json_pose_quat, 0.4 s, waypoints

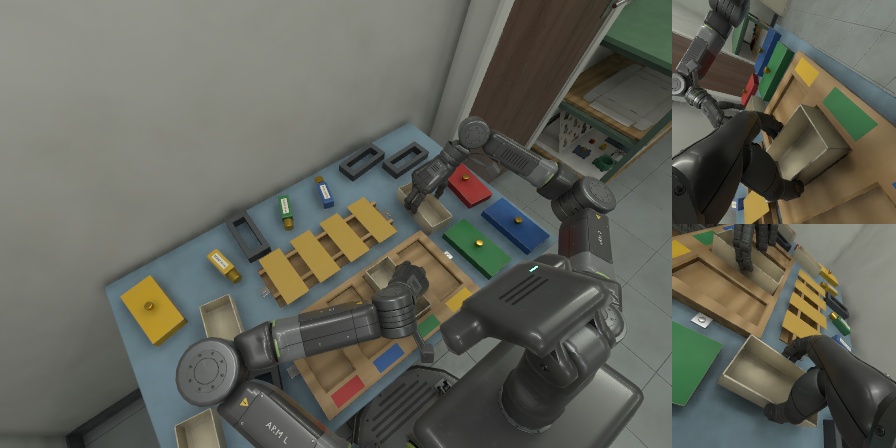R 513 -291 842, 0 0 -100, 11 99 0, 68, tips 16 6 124, 24 89 125, 6 89 125, -10 41 58, -22 41 53. L 362 -56 849, 41 1 -91, 0 100 1, 68, tips 16 -5 124, 24 -88 125, 6 -89 125, -10 -42 57, -22 -41 52. Base. Camera 206 227 1586, 45 -31 -84, -58 -81 -1
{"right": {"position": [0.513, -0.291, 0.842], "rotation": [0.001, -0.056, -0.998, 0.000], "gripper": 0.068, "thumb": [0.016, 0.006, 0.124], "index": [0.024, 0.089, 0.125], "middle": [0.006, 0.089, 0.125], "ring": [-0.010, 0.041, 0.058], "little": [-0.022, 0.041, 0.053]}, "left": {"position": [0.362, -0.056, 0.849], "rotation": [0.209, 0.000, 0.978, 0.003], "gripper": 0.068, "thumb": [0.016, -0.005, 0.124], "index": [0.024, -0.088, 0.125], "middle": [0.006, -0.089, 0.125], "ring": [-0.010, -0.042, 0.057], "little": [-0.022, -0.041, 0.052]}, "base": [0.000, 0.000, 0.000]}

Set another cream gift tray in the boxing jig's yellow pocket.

{"right": {"position": [0.505, -0.284, 0.863], "rotation": [0.002, -0.052, -0.999, 0.000], "gripper": 0.054, "thumb": [0.016, 0.013, 0.124], "index": [0.024, 0.085, 0.126], "middle": [0.006, 0.085, 0.125], "ring": [-0.011, 0.042, 0.057], "little": [-0.021, 0.041, 0.053]}, "left": {"gripper": 0.071, "thumb": [0.016, -0.004, 0.124], "index": [0.024, -0.089, 0.125], "middle": [0.006, -0.091, 0.125], "ring": [-0.011, -0.042, 0.057], "little": [-0.021, -0.040, 0.053]}}
